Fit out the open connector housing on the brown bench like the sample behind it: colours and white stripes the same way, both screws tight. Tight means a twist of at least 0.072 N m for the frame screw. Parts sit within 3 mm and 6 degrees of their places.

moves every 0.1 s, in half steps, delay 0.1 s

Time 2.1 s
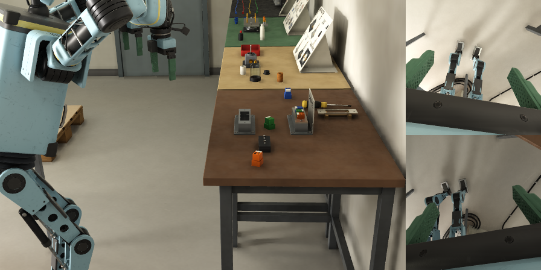C524 R462627659499600500553500415110e436558588 L427625739500600500552500415110e373584793

hold
B502500497
B509499489
B518497477
B526495466
B534493455
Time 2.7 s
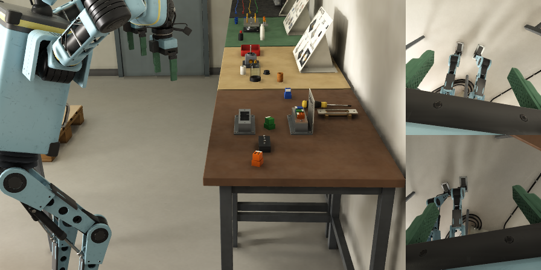C524 R465627655500600500549500413110e436558586 L434624737501600500548499412110e380584793

B541491446
B547490438
B552489431
B556487427
B558486423
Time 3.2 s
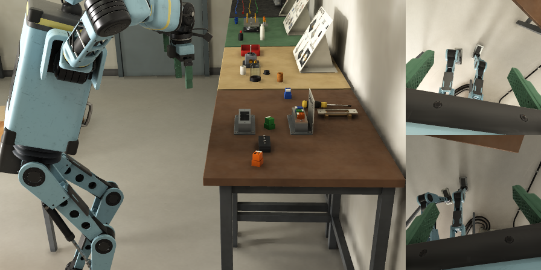C524 R482627635500600500528500404110e437558574 L469625722500600500527500404110e426584789

B559486421
B559487421
B557487425
B554488428
B550489433
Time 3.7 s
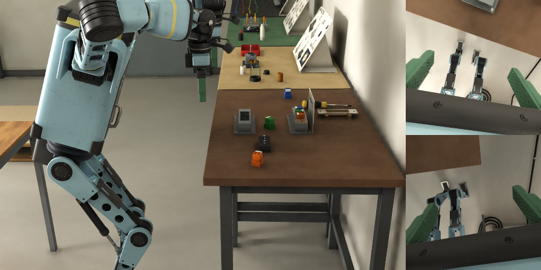C524 R495627604499600500500500400110e435558559 L508625690500600500499500400110e486584767

B545490440
B539491449
B532493457
B524496467
B516498479
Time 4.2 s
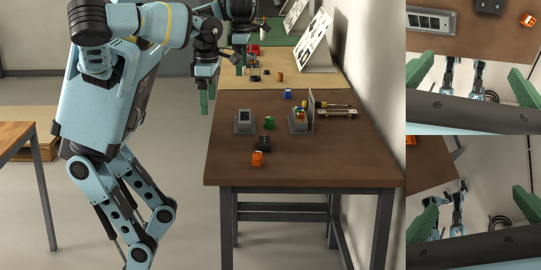C524 R498627580499600501480501402110e430558548 L529625662500600500479500402110e525584740

B507499491
hold
hold
L506512512500494500460 B500500500
L518530526500486500460
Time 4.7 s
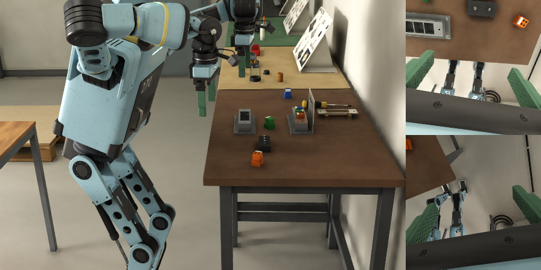C524 R498627577500600500477500403110e429558546 L530625659500600500477500403110e531584735

L531552543500476500460
L537564557500468500460
L539570565500464500471
L541572567500464500500
L541574565500464500500
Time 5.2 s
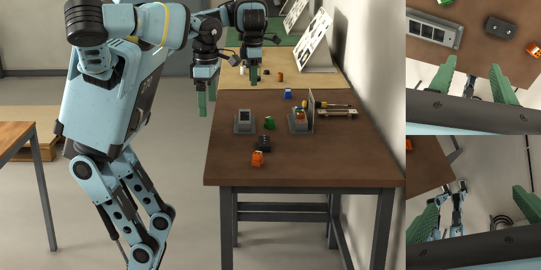C524 R498627577500600500477500403110e429558546 L540640672500600499503499400048e532592748

L541574565500464500500e491532558
L543572565502464500500e489530552
L541572565502464500500e487532550
L539574563500466500500
L535572557500470500500
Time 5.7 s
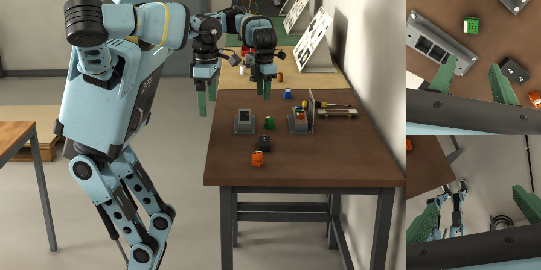C524 R498627577500600500477500403110e429558546 L551660690500600500536500407048e530602763

L525560538500478500500
L514544520500488498500
L504522506
L500506500
L500500500
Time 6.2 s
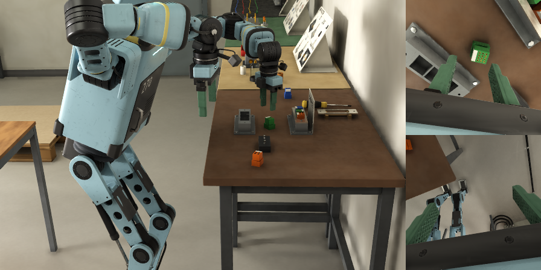C524 R498627577500600500477500403110e429558546 L556672697500600500549500413048e527609769

hold
L500502498
L504516492
L506534486
L506546486
L506548492e504516484
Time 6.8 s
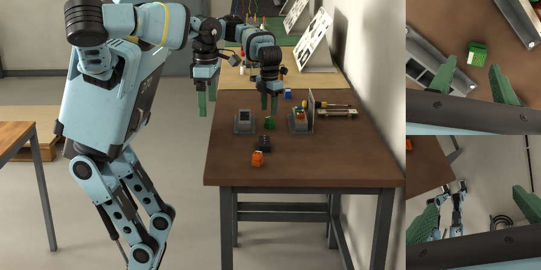C524 R498627577499600500477500403110e429558546 L557677695500600500549500413048e528610767

L502540496500502500500
L500528498
L498516500
hold
hold
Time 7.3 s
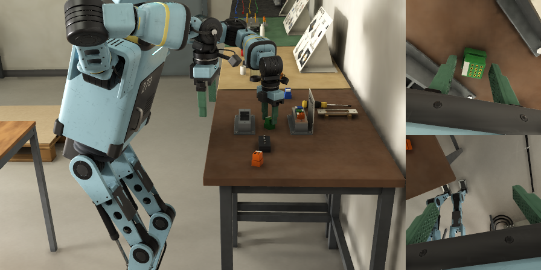C524 R498627577499600500477500403110e429558546 L557685694500600500548500412048e529614764

L500500500500500500460
L500500500500500500460
L500500500500500500461
hold
L500498500
L500488500
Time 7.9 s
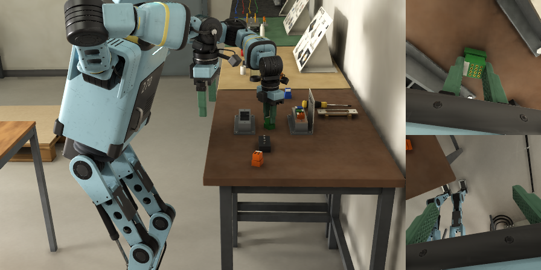C524 R498627577499600500477500403110e429558546 L557685694500600500548500412027e529614764

L500476500
L500460500
L502450500
L502454500
L500470500
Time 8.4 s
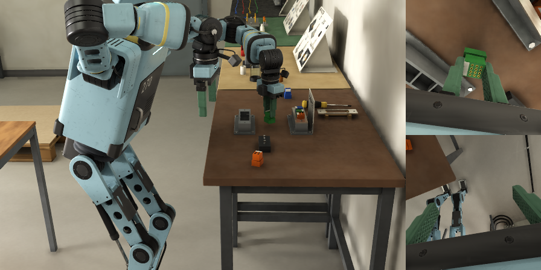C524 R498627577500600500477500403110e429558546 L557677694500600500548500412027e529611765

L500486500
hold
hold
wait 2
L500500498
hold
